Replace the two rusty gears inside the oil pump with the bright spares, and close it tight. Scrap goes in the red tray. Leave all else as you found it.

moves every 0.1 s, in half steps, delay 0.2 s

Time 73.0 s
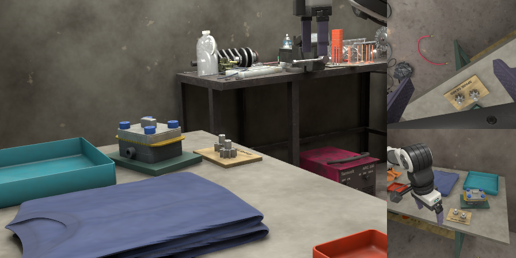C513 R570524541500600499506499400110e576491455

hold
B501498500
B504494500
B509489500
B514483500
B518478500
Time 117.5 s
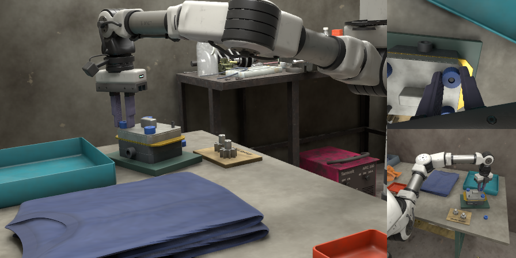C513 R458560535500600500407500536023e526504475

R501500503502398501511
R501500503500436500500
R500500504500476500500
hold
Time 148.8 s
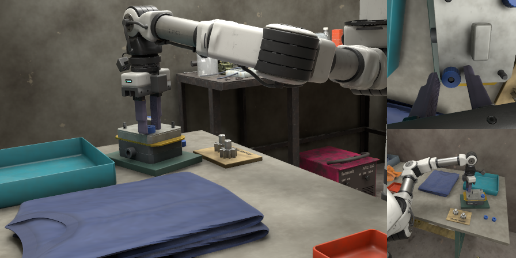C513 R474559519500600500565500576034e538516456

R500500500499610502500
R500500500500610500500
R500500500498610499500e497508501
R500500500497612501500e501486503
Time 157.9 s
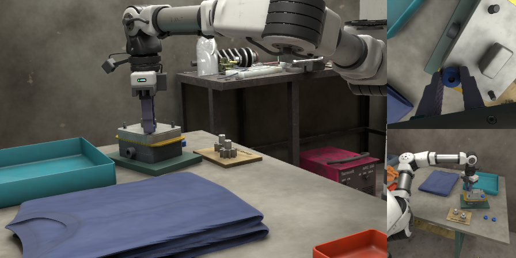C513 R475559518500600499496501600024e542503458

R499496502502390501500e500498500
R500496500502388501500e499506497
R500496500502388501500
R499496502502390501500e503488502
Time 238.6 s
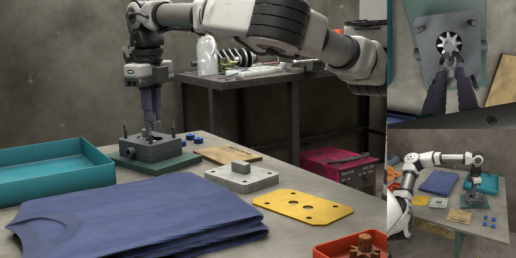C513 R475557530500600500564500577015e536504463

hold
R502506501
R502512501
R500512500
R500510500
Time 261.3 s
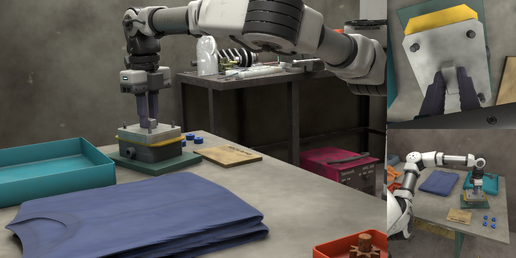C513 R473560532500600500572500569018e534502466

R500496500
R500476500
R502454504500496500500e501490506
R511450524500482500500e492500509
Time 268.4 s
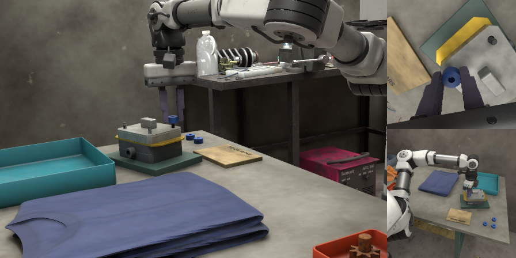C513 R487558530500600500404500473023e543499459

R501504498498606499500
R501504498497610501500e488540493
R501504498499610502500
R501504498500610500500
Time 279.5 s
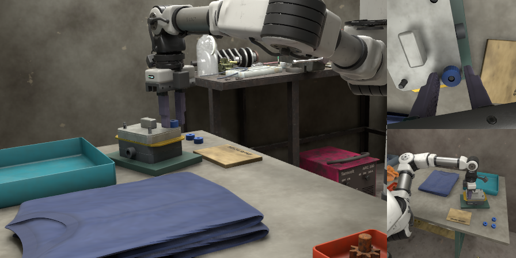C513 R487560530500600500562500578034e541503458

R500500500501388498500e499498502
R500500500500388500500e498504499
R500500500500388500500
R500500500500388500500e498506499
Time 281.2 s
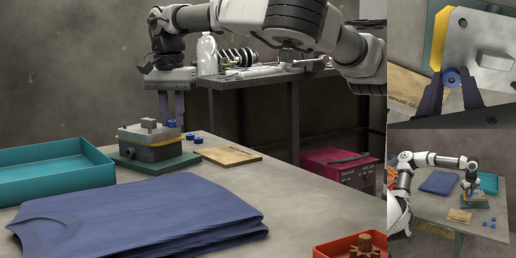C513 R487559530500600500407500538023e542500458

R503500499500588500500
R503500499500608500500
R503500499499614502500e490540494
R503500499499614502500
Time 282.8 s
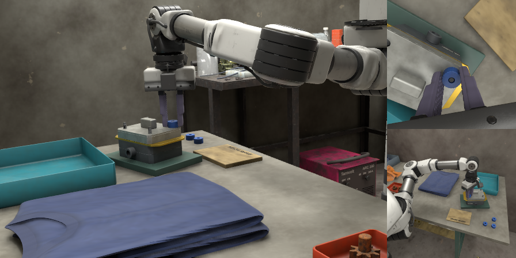C513 R487560531500600501598500483023e538516457

R500500496499614502500e507488497
R500500496499614502500
R500500496499614502500e498510499
R499500497499612502500e504492498
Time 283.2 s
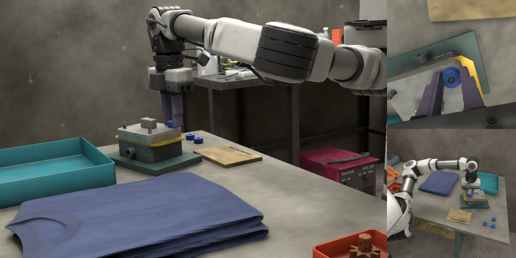C513 R487560530501600501553500415023e538515457

R499500497499606502511
R499500497499568502500
hold
R501500498
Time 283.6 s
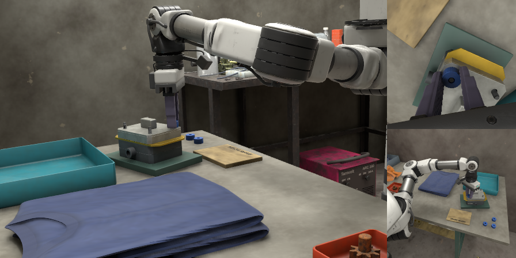C513 R487560530501600500479500402024e538516457

hold
hold
hold
R500500500500454500500
R500500500500408500500
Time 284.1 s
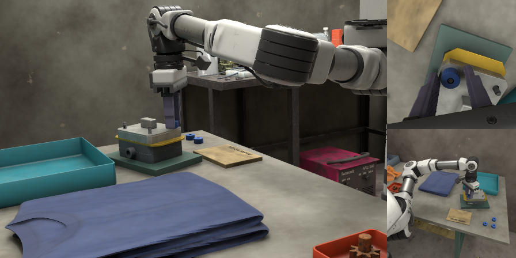C513 R487560530500600500475500403034e538516457

R500500500500390500500
R500500500500390500500
R500500500503388499500
R500500500503388499500e512464503
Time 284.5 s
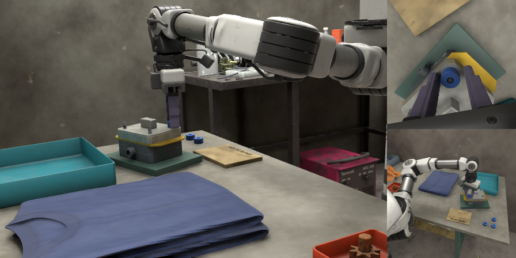C513 R487560530500600500528500404034e539512457

R500500500500388500500
R500498500500388500500
R500500500502388501500e506486502
R500500500503388499500e501502498
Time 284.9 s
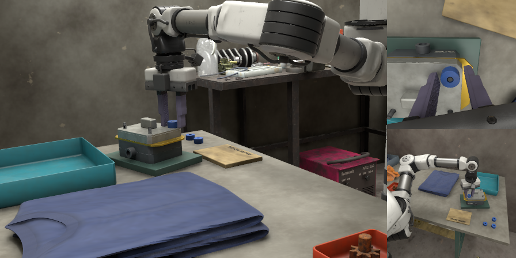C513 R487560530500600500590500456034e541505458

R500500500501388498500e500498500
R500500500500388500500e497504501
R499500502500388500500
R500500500502388501500e502496501
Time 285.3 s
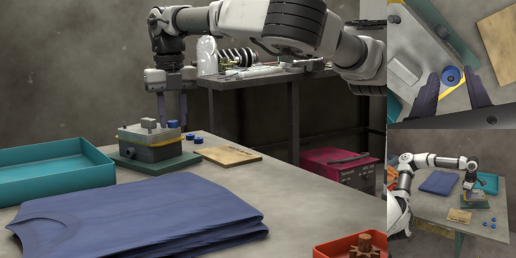C513 R487560530500600500593500537034e542503458

R500498500500388500500e501502498
R500500500501388498500e500500500
R500500500501388498500e498506499
R500500500500388500500
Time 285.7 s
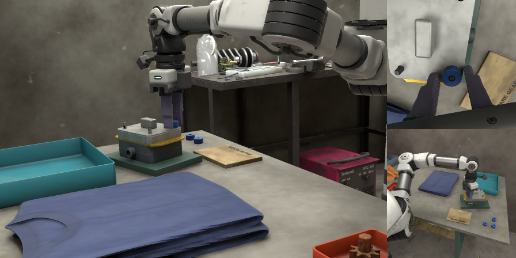C513 R487560530500600500535500593034e542503458

R500500500500388500500e498506499
R500500500500388500500e499504497
R500502500502388501500e503496499
R500500500500394500500e501500498
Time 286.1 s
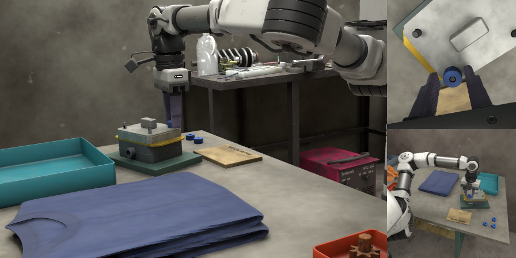C513 R487559530500600500455500589034e542503458

R500500500500434500500
R500500500500476500500
R500500500
R500500500500500500466
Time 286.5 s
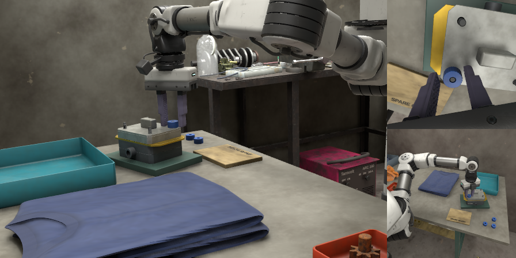C513 R487560530500600500408500539034e542503458

hold
hold
hold
hold
hold
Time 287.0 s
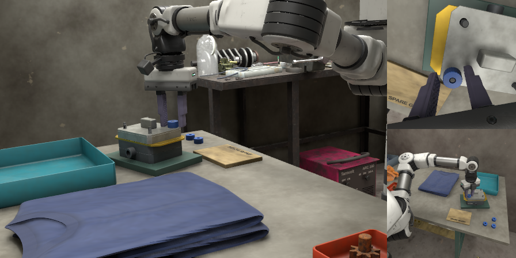C513 R487560530500600500407500538034e542503458

R503500499500508500500e497510498
R503500499500546500500
R503500499500588500500
R503500499498610499500
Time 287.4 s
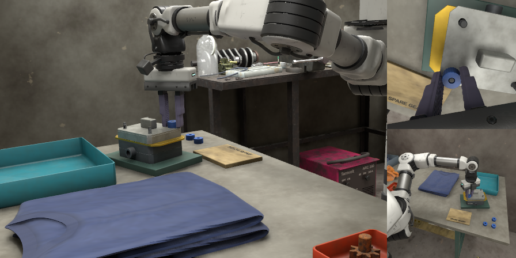C513 R487560530499600500408500539023e541503458

R503500499498614499500
R503500499500614500500
R504500498500612500500e492534497
R504500498497612501500
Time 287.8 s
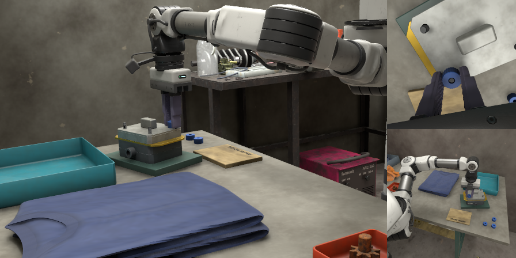C513 R487560530500600500457500590023e539509457

R504500498497614501500
R504500498498614499500e499508497
R502500497498614499500e500498500
R502500497497614501500
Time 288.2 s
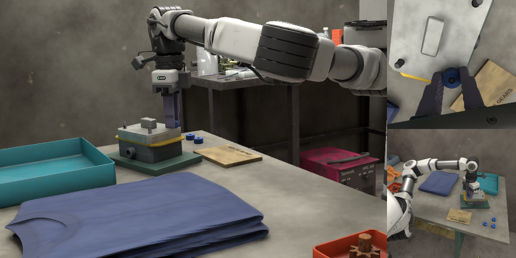C513 R487560530499600500538500593023e538516457

R503500495497614501500e497510501
R502500497497614501500e502492501
R502500497497614501500
R500500496497614501500
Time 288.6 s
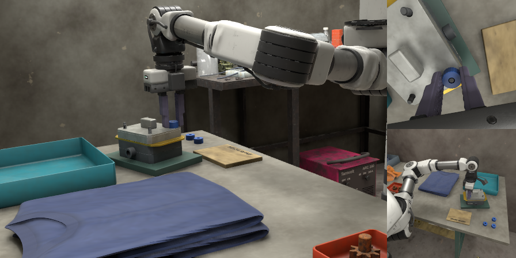C513 R487560531500600501594500534023e537517457

R500500496497614501500e504492498
R500500496499612502500e506484499
R500500496499612502500
R500500496499614502500e504496498
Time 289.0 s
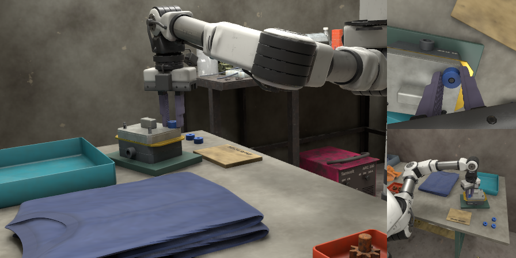C513 R487560531501600501588500453023e537517457

R500500496499614502500e506488499
R500500496499614502500
R499500497499614502500
R499500497499614502500
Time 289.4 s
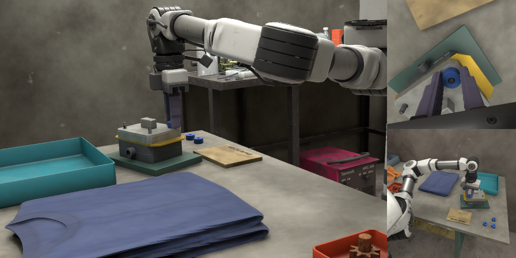C513 R487560530501600500525500403023e538515457

R499500497499606502500
R499500497499568502500
hold
hold
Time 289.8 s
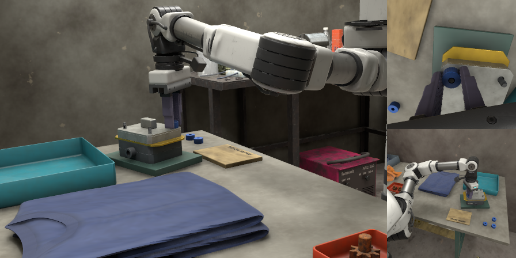C513 R487560530500600500447500415024e537520457

hold
R499500497500500500510
hold
hold
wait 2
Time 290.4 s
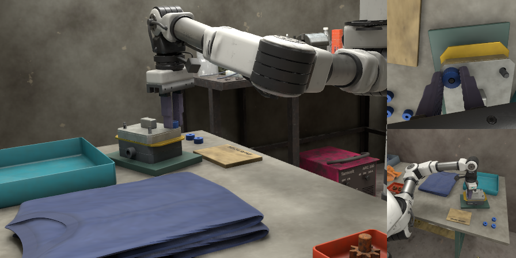C513 R487560530500600500438500422023e537521457

hold
R502488501e501484503
R502468501e508456503
R500456514500482500503e503438514
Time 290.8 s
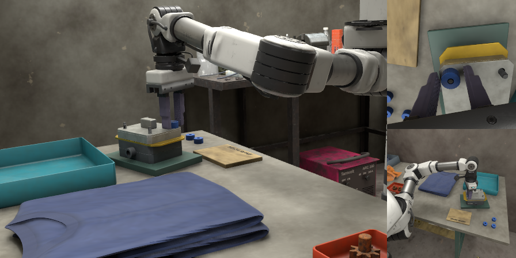C513 R487560530500600500438500422033e537521457

R498454541500448500500e487438532
R494466565501422498500
R494482577501414498500
R495494582500414500500
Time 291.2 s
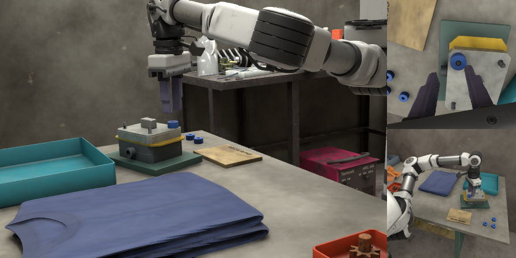C513 R487551536500600500459500409036e536510460

R496498585500414500500
R495500587503412499500
R494500584503412499500e462496564
R494504581500414500500e464500565
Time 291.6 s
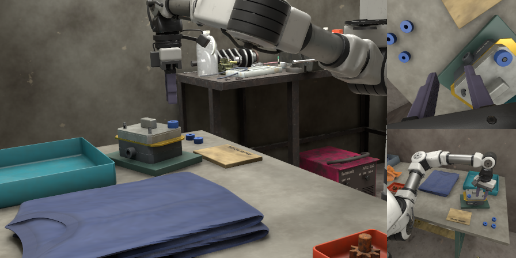C513 R486549553500600500522499403036e529501473

R494512581500414500500e465504566
R495526575502412501500e466516557
R496546562502412501500e472522544
R497564543501414498500e481514533
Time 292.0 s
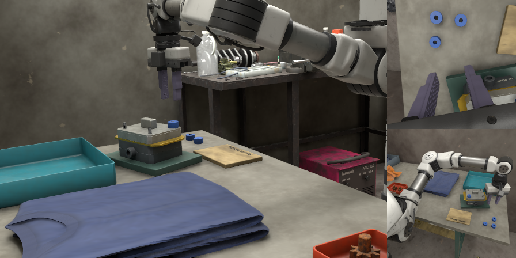C513 R484551571500600500577500436036e522500487

R498576525501414498500e489512517
R499574509502420501500e494512506
R501564503502432501500
R500544500500454500500
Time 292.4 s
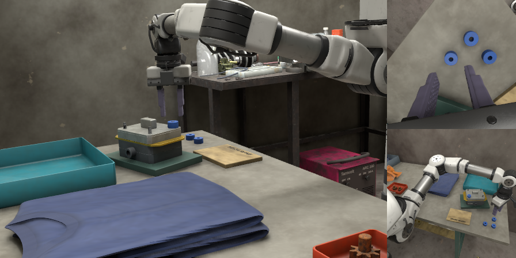C513 R484565579501600500600499494036e517503495

R500520500500478500500
hold
hold
hold
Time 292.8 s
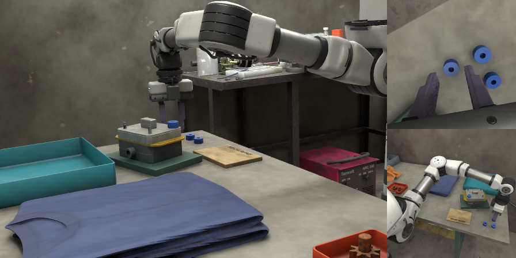C513 R484573579500600500597500523036e516505495

R501516498
R501532498
R498538499
R499532502
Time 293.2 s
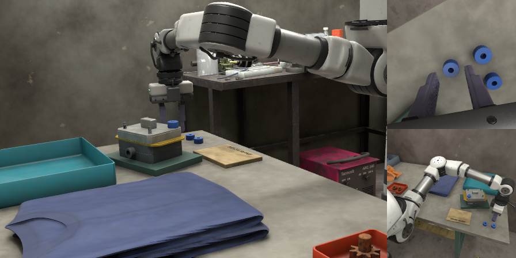C513 R484575579500600500597500522036e516506495

R500520500
hold
hold
R500500500500500500464
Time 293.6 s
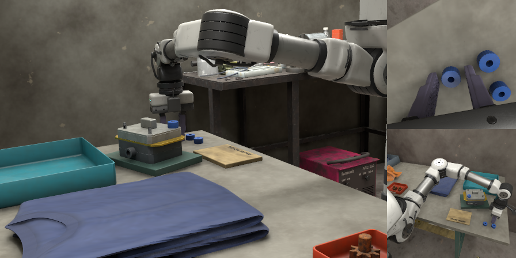C513 R484581579500600500597500522036e515509495

hold
hold
hold
hold
hold
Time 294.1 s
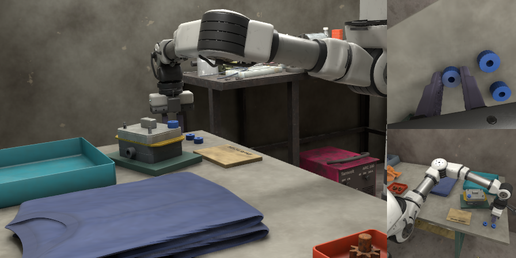C513 R484581579500600500597500522024e515509495

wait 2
R500484500
R500468500500494500500
R500450500500462500500
R501438498500428500500e508476498
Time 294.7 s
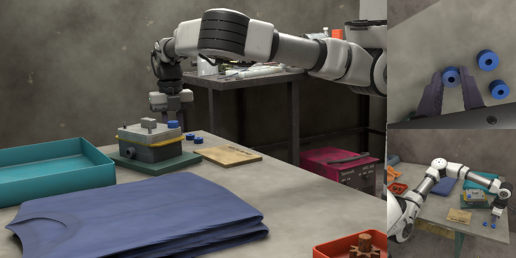C513 R484579579500600500597500523024e515508495

R500430500500412500500e507482497
R499430497501408498500e504492498
R497430493501406498500e507486497
R494434487500406500500e505492496
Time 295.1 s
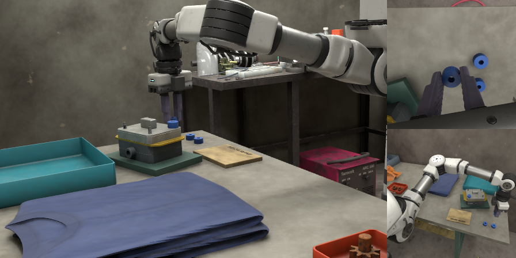C513 R484565579500600500573500568024e517503495

R486440474500406500500e509484489
R477452462501406498500e513482482
R472466451501408498500e512496474
R469482445498408499500e513500473
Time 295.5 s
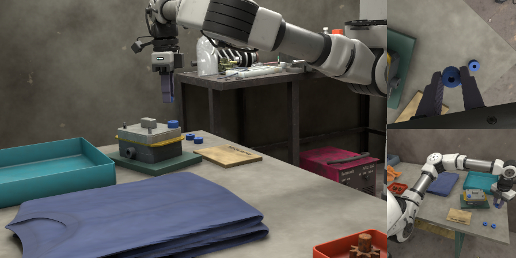C513 R481552575500600500511500599024e519501493

R466492438498406499500
R466498438500406500500
R465500440500408500500e512504470
R465500440500408500500e508514472
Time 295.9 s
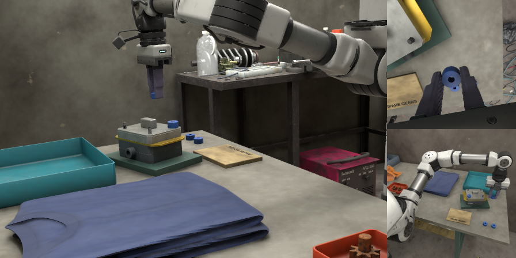C513 R475548563500600500445500583024e522499487

R466502438500408500500e513500475
R466500438500408500500e516490479
R466498438500406500500
R465500440500408500500
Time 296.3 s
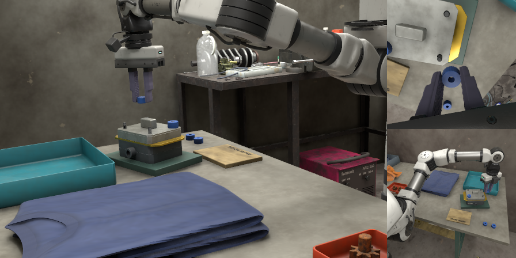C513 R467548550500600500404500530024e525499481

R469500445500416500500
R473500452500428500500
R483500470500456500500
R494500491500484500500
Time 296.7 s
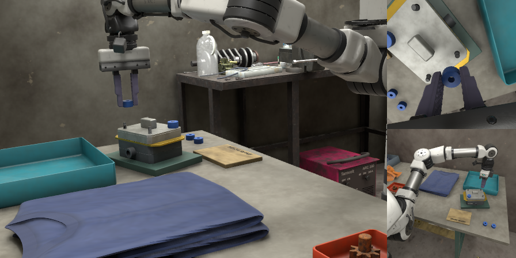C513 R460548537500600500406500465024e528496478

hold
hold
hold
hold
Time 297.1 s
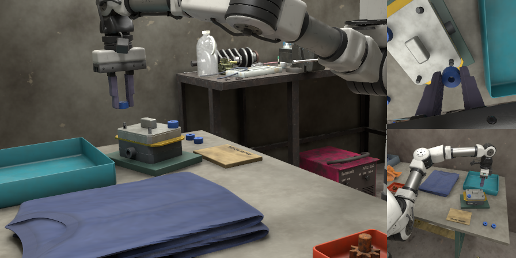C513 R458548535500600500412500453024e528495478

R500518500
R500536500
R500540500
R500532500
R500524500
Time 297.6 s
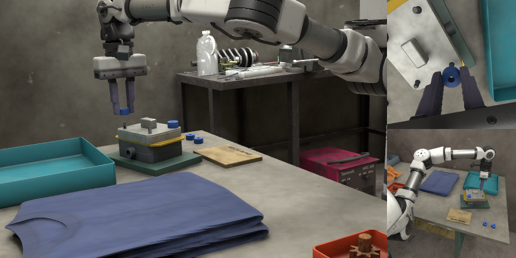C513 R459553535500600500411500453024e528497477

R500518500
R500516500
R500516500500506500500
R500510500500544500500
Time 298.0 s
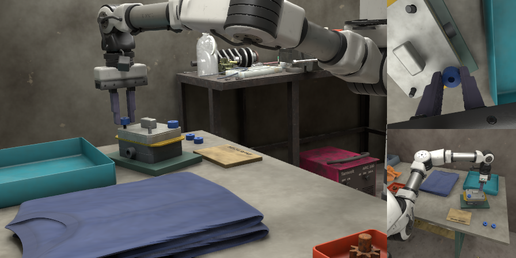C513 R459558535500600500411500454024e527499476

R500504500500586500500
R501504498500606500500
R501504498499610502500
R501504498499610502500
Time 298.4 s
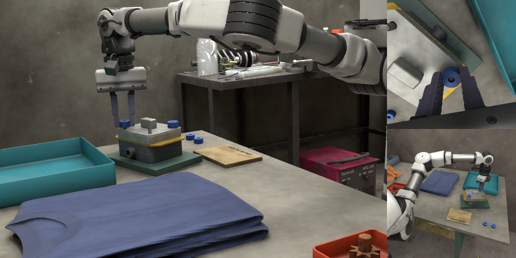C513 R458559535500600500400500493024e527502476

R501504498499610502500
R501504498499610502500e494528494
R501504498499610502500
R501504498499612502500
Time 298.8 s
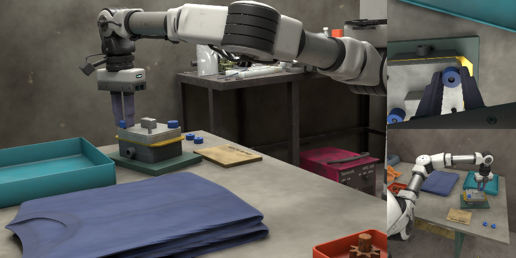C513 R459559535500600500426500568024e526506475

R501504498500612500500
R501504498500610500500
R501504498500610500500
R501504498497610501500
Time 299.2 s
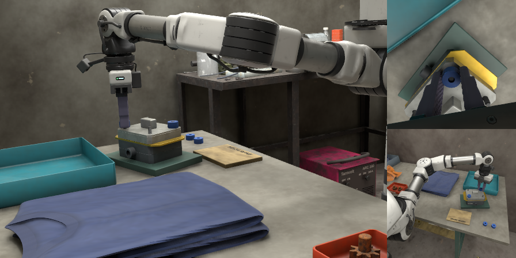C513 R459559535500600500499500600024e525511474

R501504498499610502500
R501504498500610500500
R501504498498610499500
R499504497497610501500
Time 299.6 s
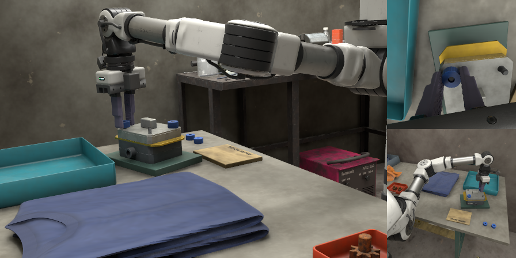C513 R459559535499600501571500570024e524513473

R499504497497612501500
R499504497497612501500
R501504498499610502500
R501504498499610502500
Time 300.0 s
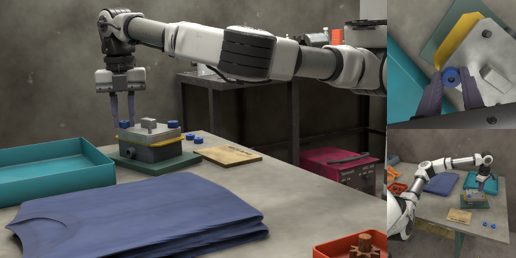C513 R458559535500600500600500496024e524516474

R501504498497610501500
R501504498497610501500e500500500
R501504498500610500500e504490498
R501504498500612500500
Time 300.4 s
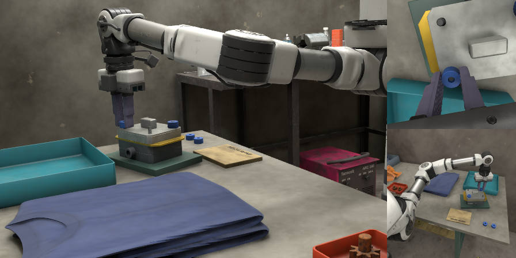C513 R458559535500600500566500425024e523518474

R501504498499612502500
R501504498499610502500
R501504498498602499500
R501504498498566499500
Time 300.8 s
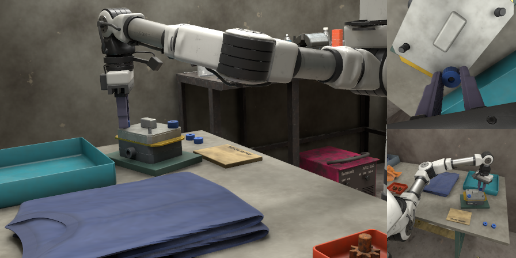C513 R458559535500600500491500400024e523517474

hold
hold
hold
R501504498500500500510
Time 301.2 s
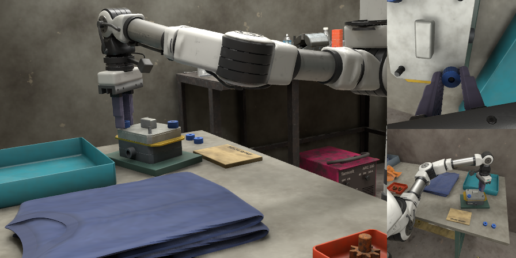C513 R458559535500600501454500411023e523518474

hold
hold
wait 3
R500498500500476500500
R500498500500432500500
